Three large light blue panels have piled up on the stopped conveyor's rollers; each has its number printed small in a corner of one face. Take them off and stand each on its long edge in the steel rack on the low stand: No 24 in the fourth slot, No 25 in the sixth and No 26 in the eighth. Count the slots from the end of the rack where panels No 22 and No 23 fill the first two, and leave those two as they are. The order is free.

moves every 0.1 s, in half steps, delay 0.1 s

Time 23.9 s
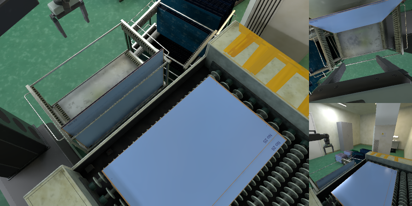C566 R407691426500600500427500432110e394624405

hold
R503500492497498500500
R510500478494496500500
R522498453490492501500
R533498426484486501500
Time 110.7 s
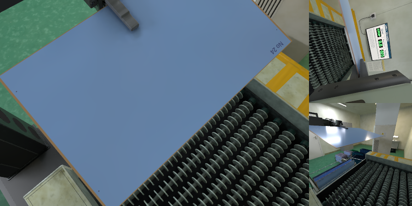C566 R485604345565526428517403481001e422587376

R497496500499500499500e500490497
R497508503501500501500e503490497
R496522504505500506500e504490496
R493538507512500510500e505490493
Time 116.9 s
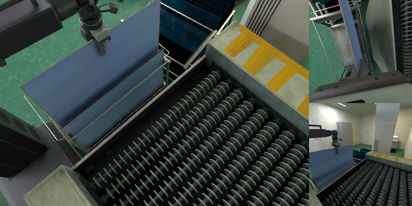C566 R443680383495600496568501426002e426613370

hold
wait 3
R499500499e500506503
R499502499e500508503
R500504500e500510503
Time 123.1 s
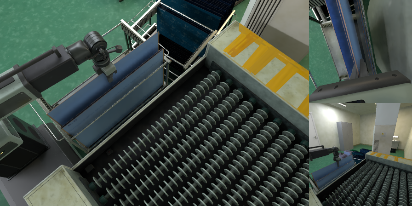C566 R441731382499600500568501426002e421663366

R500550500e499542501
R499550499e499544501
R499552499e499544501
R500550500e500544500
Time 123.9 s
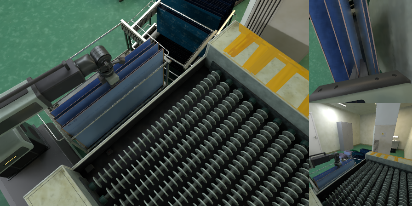C566 R441750382499600500568501426002e421683366

R500506500e500512500
Re500506500
hold
hold
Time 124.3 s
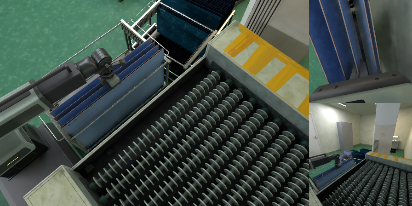C566 R441753382499600500568501426002e421686366

hold
R499500499e499506501
R499504499e499508501
R500504500e501510501
Re501508501
hold
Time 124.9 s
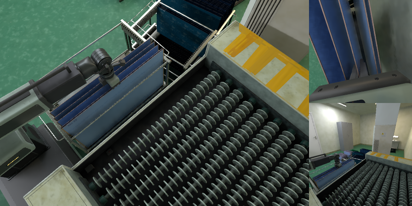C566 R441753382500600500568500426002e421687366

hold
R501496501
hold
hold
hold
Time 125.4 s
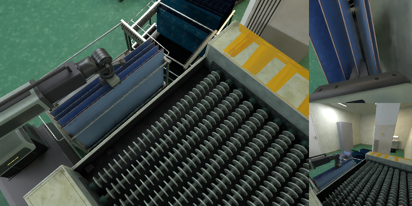C566 R441753382499600500568501426002e421686367

hold
R500494500
hold
hold
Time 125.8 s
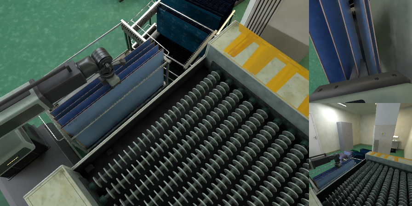C566 R441753382499600500568500426002e422686367

hold
hold
R500504500500500500510
hold
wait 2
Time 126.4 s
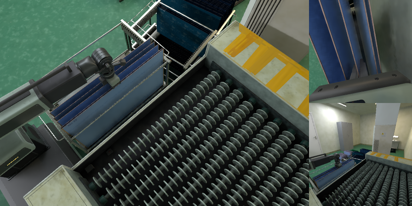C566 R441753382499600500568500426001e422686367

hold
hold
hold
hold
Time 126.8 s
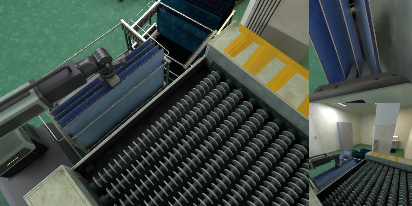C566 R441753382499600500568500426012e422686367

R504500504504500496500
R511500509508500490500
R520496517513500485500
R530492527521500478500
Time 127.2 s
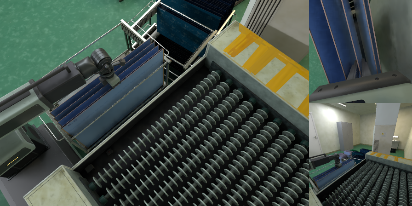C566 R442753383502600503568500426012e421686366

R534488531524500473500
R537482534525500471500
R537474534525500471500
R537466531525500471500
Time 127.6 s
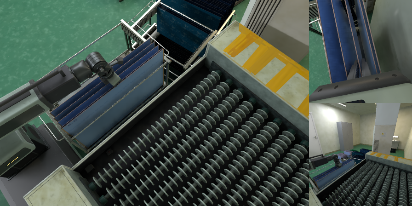C566 R449751390520596519568500426012e416686362

R535460533525500471500
R533456530525500471500
R531450528525500471500
R530446527528500472500
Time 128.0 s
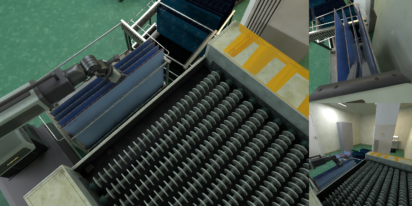C566 R457743397539585536568500426012e411686358

R530440527528500472500
R529436523525500471500
R531436513523500471500
R535438500520502471500
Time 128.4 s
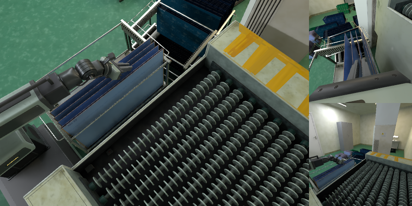C566 R463731402555567550568500426012e407686354

R548444475513504472500
R559452449507506475500
R567460431503510476500
R571464424497510476540
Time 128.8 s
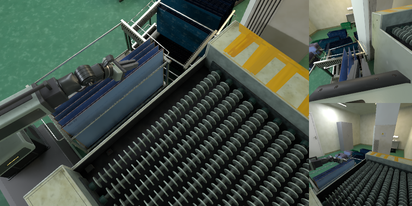C566 R473719397567550554565494424012e407686347

R570466420494512476540
R569466415493512477540
R566466415493512477540
R566466412493514477540
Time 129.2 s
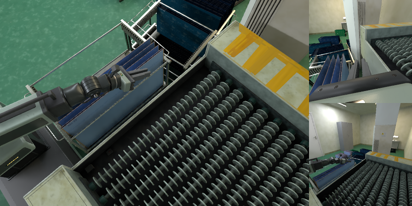C566 R489712380579539547557481420012e414686337

R559466416491514478540
R553468422491512481540
R538476441492510485540
R523484463496508490540
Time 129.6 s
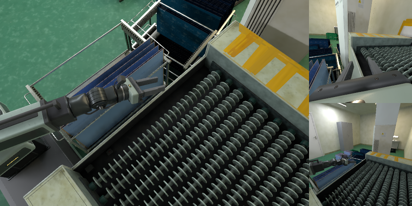C566 R502705362588529538546468417052e420686327

R511492482499504496540
R505498493499502499518
hold
hold
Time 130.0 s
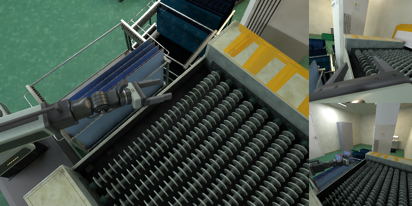C566 R505703357590526534542464417092e421686325

hold
hold
hold
hold
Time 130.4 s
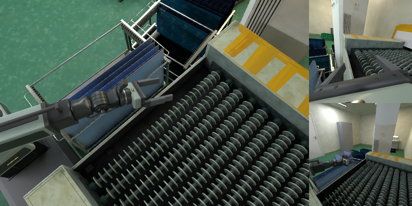C566 R505703357590526534542464417110e421686325

hold
hold
hold
hold
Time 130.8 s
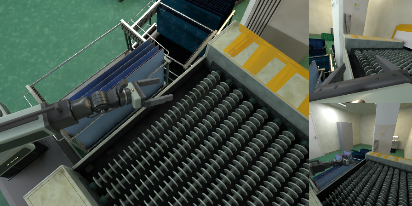C566 R505703357590526534542464417110e421686325

done
